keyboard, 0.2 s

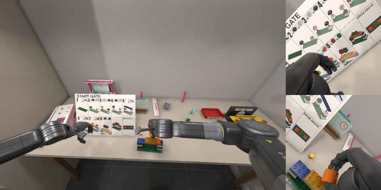R 56 548 349, 0 100 0, -12 0 99, 28, tips 15 24 124, 24 67 126, 7 68 125, -10 41 58, -21 41 53. L -324 551 332, 0 100 0, -11 0 -99, 48, tips 15 -15 124, 23 -78 125, 6 -78 125, -10 -40 66, -22 -39 59. Base. Camera 1484, 0 60 80, 100 0 0

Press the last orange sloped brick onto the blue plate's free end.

R> a34 f6 s6 e6 x15 L> x1
